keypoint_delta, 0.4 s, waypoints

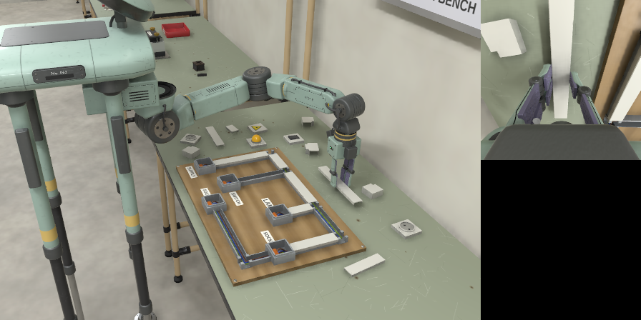R 307 838 1273, 0 100 0, -93 0 -37, 29. Base. Camera 876, 0 52 86, 100 0 0

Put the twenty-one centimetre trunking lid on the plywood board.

R418465442491500496510500503 B500500500
